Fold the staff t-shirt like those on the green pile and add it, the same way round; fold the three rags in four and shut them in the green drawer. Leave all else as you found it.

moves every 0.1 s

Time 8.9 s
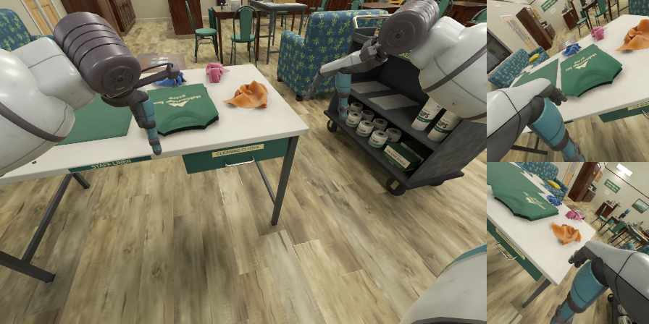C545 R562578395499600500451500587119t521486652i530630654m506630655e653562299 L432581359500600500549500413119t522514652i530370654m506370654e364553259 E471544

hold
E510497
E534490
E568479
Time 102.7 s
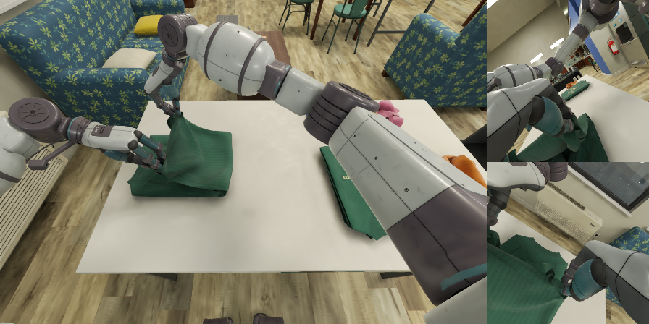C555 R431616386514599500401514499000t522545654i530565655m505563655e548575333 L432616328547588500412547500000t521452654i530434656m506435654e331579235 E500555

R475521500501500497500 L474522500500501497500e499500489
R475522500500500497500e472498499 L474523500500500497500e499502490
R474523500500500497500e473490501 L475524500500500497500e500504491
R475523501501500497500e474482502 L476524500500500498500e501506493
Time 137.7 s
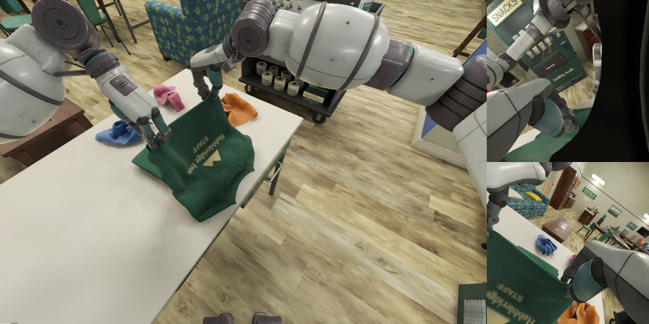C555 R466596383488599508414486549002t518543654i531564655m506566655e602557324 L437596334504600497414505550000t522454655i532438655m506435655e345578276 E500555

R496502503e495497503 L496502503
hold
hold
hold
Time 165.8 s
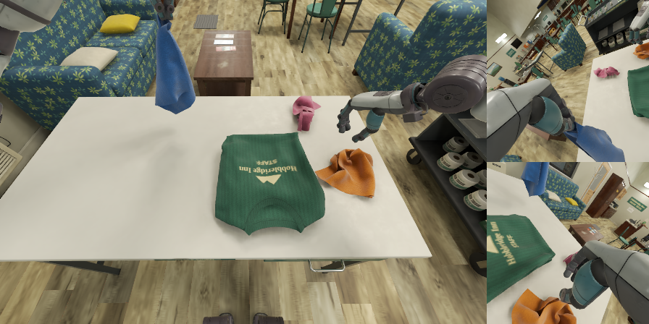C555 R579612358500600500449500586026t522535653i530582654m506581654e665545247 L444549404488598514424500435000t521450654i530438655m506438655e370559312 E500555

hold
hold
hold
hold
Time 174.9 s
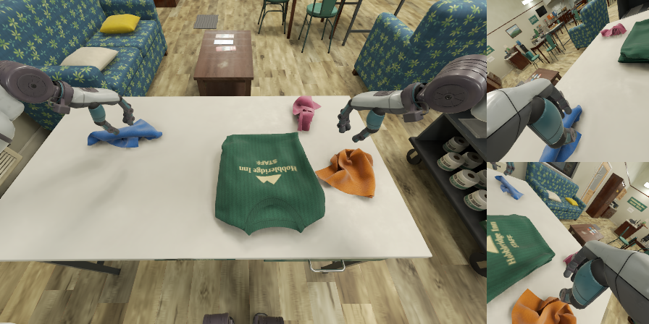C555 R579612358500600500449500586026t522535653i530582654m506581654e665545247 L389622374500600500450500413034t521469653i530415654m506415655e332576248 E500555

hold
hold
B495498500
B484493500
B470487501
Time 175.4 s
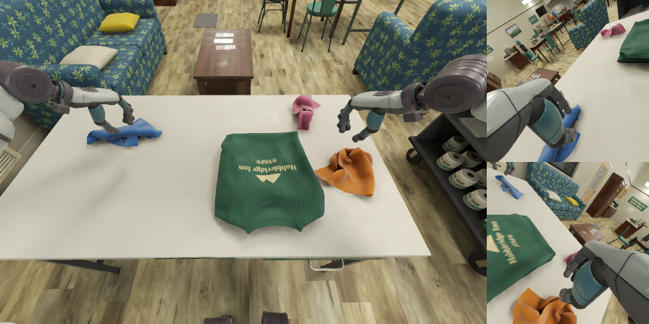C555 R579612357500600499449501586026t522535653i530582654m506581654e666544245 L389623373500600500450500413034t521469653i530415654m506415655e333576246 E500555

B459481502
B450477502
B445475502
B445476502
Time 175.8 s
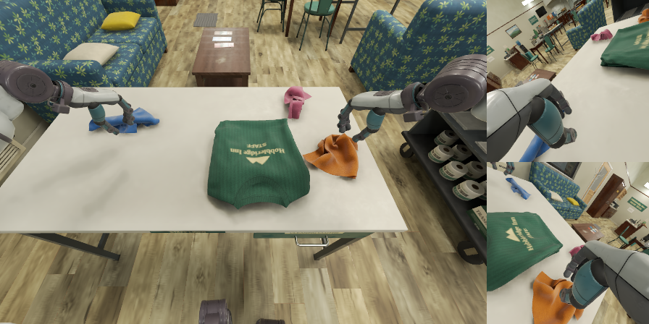C555 R579612358500600500449500586026t522535653i530582654m506581654e665545247 L389621374500600500450500413034t521469653i530415654m506415655e332576248 E500555

B449477502
B455480501
B465484501
B477489501
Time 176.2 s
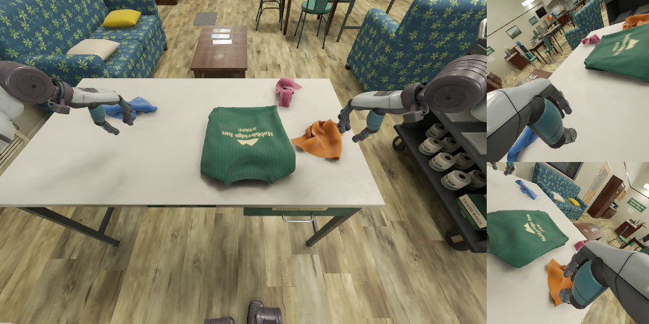C555 R579612358500600500449500586026t522535653i530582654m506581654e665545248 L389621374500600501450501413034t521469653i530415654m506415655e332576249 E500555

B490495500
hold
hold
hold
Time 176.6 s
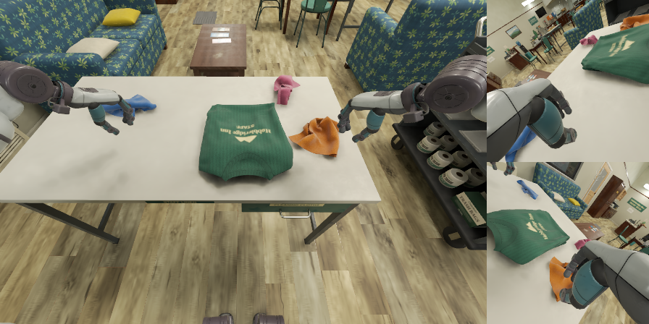C555 R579612357500600500449500586026t522535653i530582654m506581654e665544246 L389622373500600500450500413034t521469653i530415654m506415655e332576247 E500555

hold
hold
hold
hold
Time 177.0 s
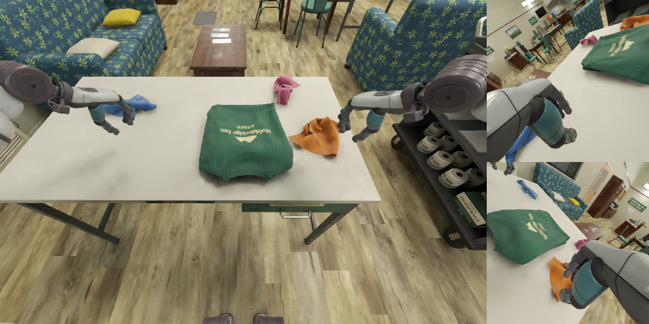C555 R579612358500600500449500586026t522535653i530582654m506581654e665545247 L389621374500600500450500413034t521469653i530415654m506415655e332576248 E500555

hold
hold
R496503496502501501500 L509502496502499499500
R491507493505503502500 L519504491505497498500
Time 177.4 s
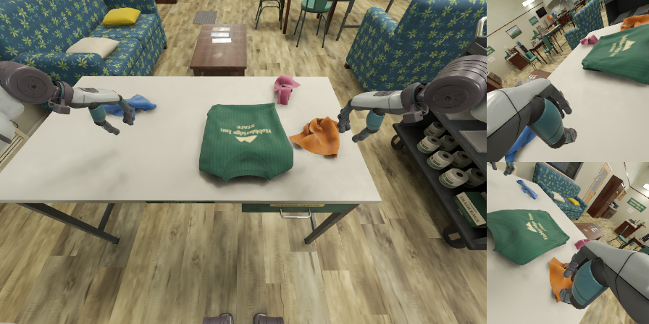C555 R579612357499600501450499587026t522535653i530582654m506581654e665545246 L390622373501600501451501413034t521469653i530415654m506415655e332576247 E500555

R486511490507504503500 L528507486507495497500
R483513487508505504500 L533509483508495496500
R481515486509505504500 L536511481509495496500
R480516486510505504500 L536511481509494496500
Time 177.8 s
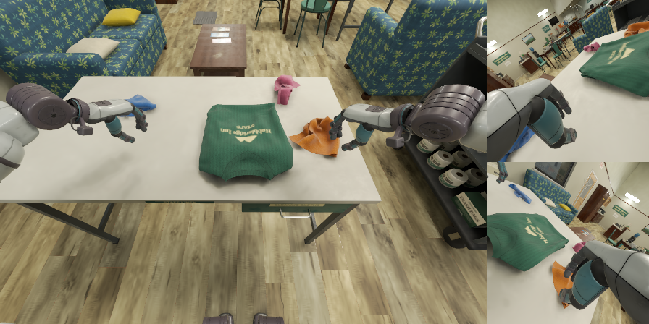C555 R572618353495599512457487589026t522535653i529582654m506581654e666546242 L404626367505599513458514410034t521469653i530415654m506415655e330576240 E500555

R479516486510505505500 L536511480509494496500
R479515485509505505500 L536512479509494495500
R479515485509505504500 L536511478510495495500
R479515485510505504500t500497500i500502500m500503500 L535512478510495496500
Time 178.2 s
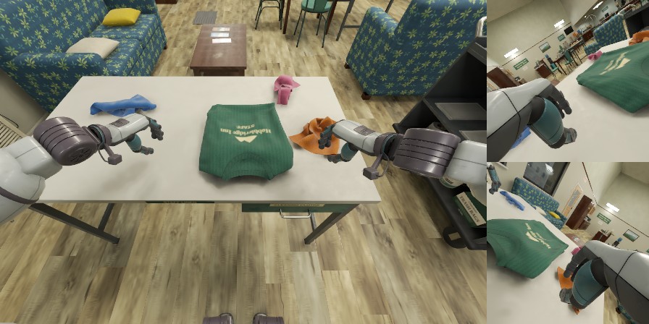C555 R563625347490596526465472589026t522535653i529582654m506581654e666550240 L419630359510596527467529410034t521469653i530415654m506415655e332584232 E500555

R479515485511504504500t500496500i500504500m500504500 L534512478510496496500
R479516485512503504500i500503500 L534513477511497496500
R479516485512503504500 L533513476513498497500
R478516484512503504500 L532514475513498497500
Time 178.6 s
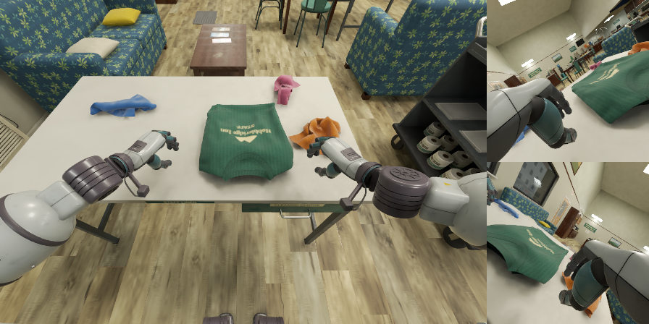C555 R553631341486590542472455585033t521531653i530585654m506585654e665557242 L434635350513589543473545415034t521469653i530415654m506415655e342605219 E500555

R478515484513502504500 L532514474512498496500
R479516484513502504500e492528510 L531514474512498496500
R481515486511503503500 L528513476511498497500
R483513488510503502500 L524512479510499498500
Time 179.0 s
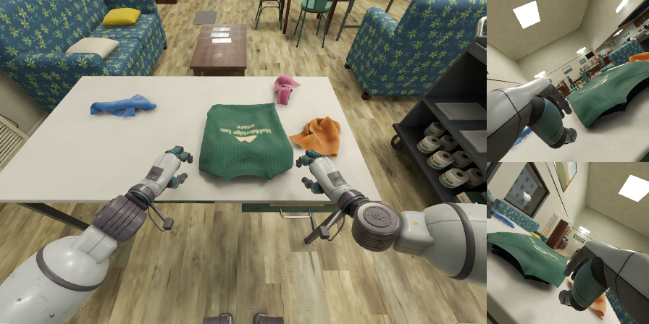C555 R544637335483580558478440577034t521531653i530585654m506585654e661569246 L447640339517580558479560423034t521469653i530415654m506415655e362626197 E500555

R487510491507502502500 L518509485508499498500
R491507494505501502500 L512507489505499499500
R495504497 L506503495
R498502499 L502502498
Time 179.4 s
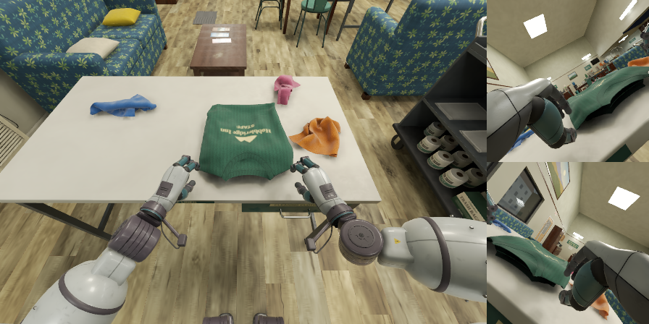C555 R540640332483574565481433572034t521531653i530585654m506585654e659576248 L453642334517574565481567428034t521469653i530415654m506415655e375633186 E500555

hold
hold
R500503502 L505502502
R499507505500501500500 L510505505500499499500
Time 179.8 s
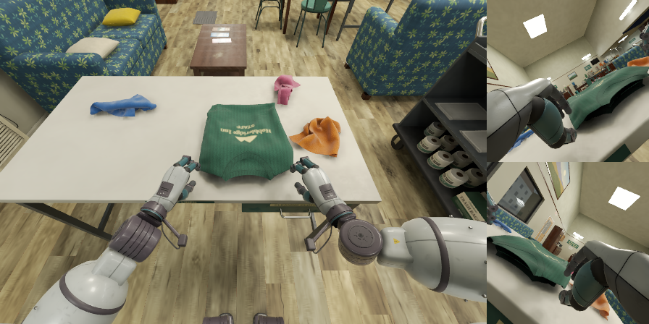C555 R540640333483574565481433572034t521531653i530585654m506585654e659576248 L454643335517574565481567428034t521469653i530415654m506415655e376633186 E500555

R498511509500502500500 L515508509
R497512512500503499500 L516510513500498500500
R496511516500503499500 L514509517500497500500
R497509519 L509507520500497500500e518514517
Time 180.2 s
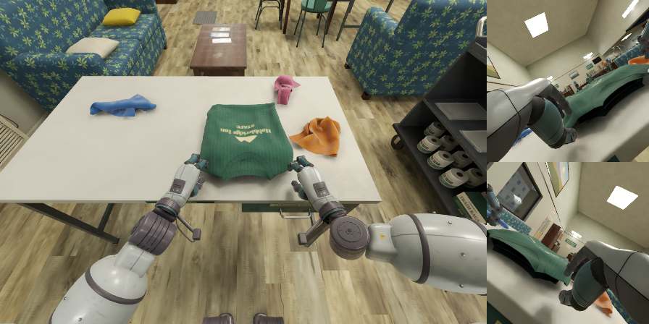C555 R539645338486574565483433573034t521531653i530585654m506585654e656582251 L460647340515574565483567427034t521469653i530415654m506415655e386641190 E500555

R498506521500501500500 L504504522
R498504521 L499503523
R498502519e495502512 L497502522
R499500518 L496500519
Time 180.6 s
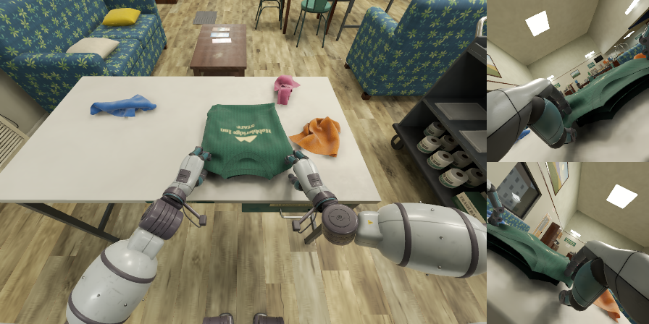C555 R538647347486574565484433573034t521531653i530585654m506585654e653584256 L460648349514574565484567427034t521469653i530415654m506415655e387644199 E500555

R500500514 L496499514
R500500510 L497500509
hold
hold
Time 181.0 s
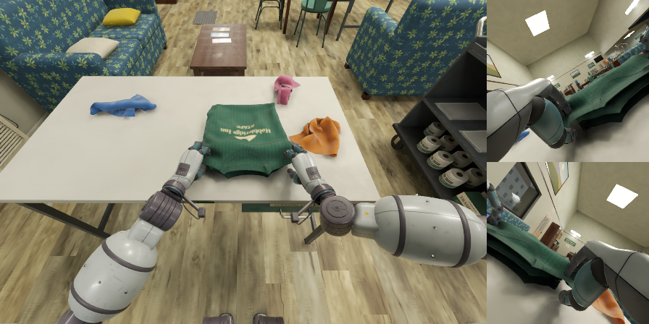C555 R538647351486574565484433573034t521531653i530585654m506585654e652584258 L459648354515574565484567427034t521469653i530415654m506415655e386644204 E500555

R500500500
hold
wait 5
R500499501t500503500i500497500m500497500 L500499501t500496500i500502500m500504500
R500498502t500505500i500496500m500495500 L500498502t500495500i500504500m500505500
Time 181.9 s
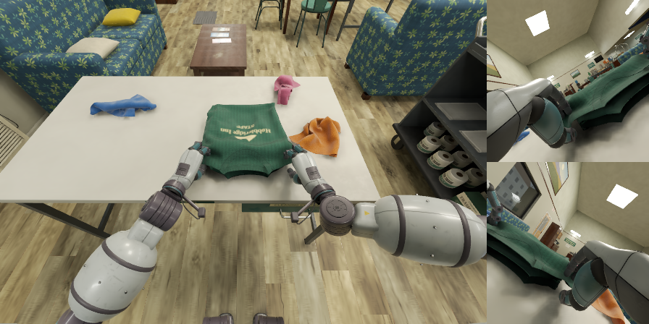C555 R538647351486574565484433573031t522532653i530583654m506584654e652584258 L459648354515574565484567427031t521468653i530416654m506417655e386644204 E500555

R500498503i500496500 L500498503t500495500m500506500
R499498503t500504500i500496500m500495500 L500498503t500496500i500504500m500506500
R499498502t500503500i500496500m500495500 L501498502t500496500i500504500m500506500
R500498502t500503500i500496500m500495500 L501498502t500496500i500504500m500506500
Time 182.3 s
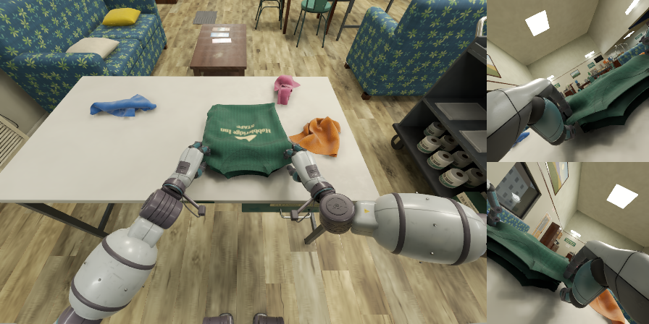C555 R537646352486574565484433573020t522537653i529578654m506578654e652584259 L459647355514574565484567427019t521462653i530421654m506424655e386644205 E500555

R500498502t500503500i500496500m500495500 L501498503t500496500i500504500m500506500
R500498503t500503500i500496500m500495500 L500497503t500496500i500504500m500506500
R499498503t500503500i500496500m500495500 L500497502t500496500i500504500m500506500
R499498503t499504500i500495500m500495500 L500498502t500496500i500504500m500506499
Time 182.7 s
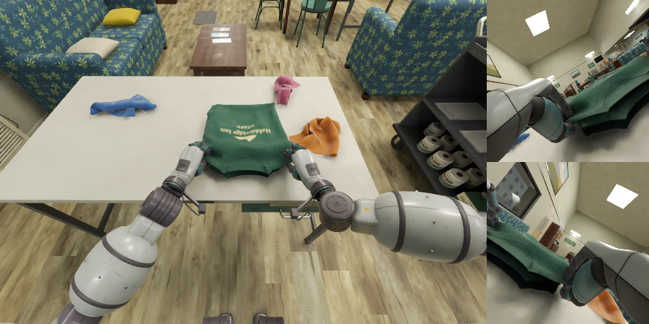C555 R537645353486574565484433573012t522540653i529574654m506572655e652584259 L459646356515574565484567427010t522458653i530425654m506430655e386644207 E500555

R499498502i500496500m500495500 L501498502t500495500i500504500m500506499
R500498502t500504500i500495500m500495500 L501498502t500495500i500504500m500506500
Rt500504500i500495500m500495500 L500499502t500495500i500504500
Rt500504500i500495500m500495500 Lt500495500i500504500m500504500
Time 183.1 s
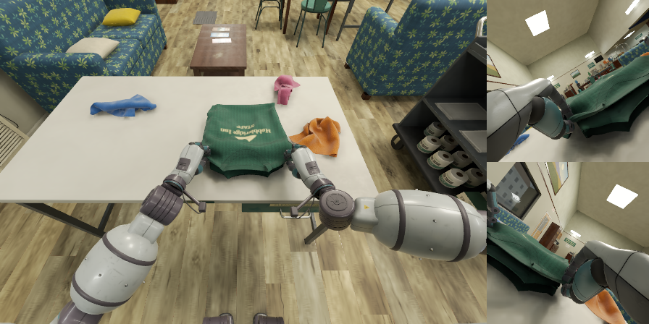C555 R537644354486574565484433573001t521545653i529567655m506566655e652584260 L459645357515574565484567427000t522453654i530430655m506437655e385644208 E500555

R500500500t500504500i500495500m500495500 Lt499495500i500505500
Rt500504500i500495500m500495500 Lt499494500i500505500
Rt500505500i500494499 Lt499492499i500506499
Rt500506500 Lt500496499i500508499
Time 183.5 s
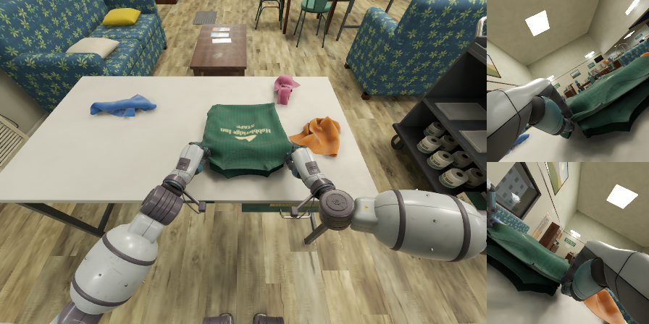C555 R537644354486574565484433573000t521546654i530565656m506561655e652584260 L459645357515574565484567427000t521452655i530432656m505438655e385644208 E500555

Rt500505499m500498499 Lt500491497i500506498m501503499
Rt501512496i500490497m500496498 Lt501485495i499510496m501505497
Rt502518494i499486495m500494497 Lt502478493i499513495m501507497
Rt502521493i499485494m501494497 Lt502478492i499514494
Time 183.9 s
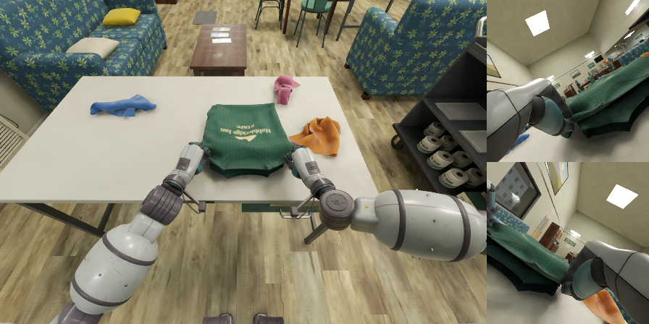C555 R537644354486574565484433573000t521546654i530563655m505559654e652584260 L459645357515574565484567427000t522451655i530433656m506439655e385644208 E500555

Rm501495497
hold
R500499500 L500499500
R500495501501501500500 L500495501
